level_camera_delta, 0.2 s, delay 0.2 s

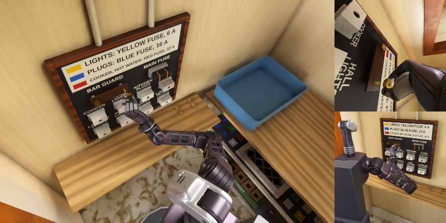R -95 713 532, -26 -40 88, -67 -57 -47, 11, tips 13 22 104, 13 54 105, 6 38 52, -8 35 48, -18 35 43. Base. Camera 1906, 7 83 55, 100 -8 0

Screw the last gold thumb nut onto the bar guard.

R494500507501500500489t503525490i504476490m500500500r500500500l501499501 B500500500
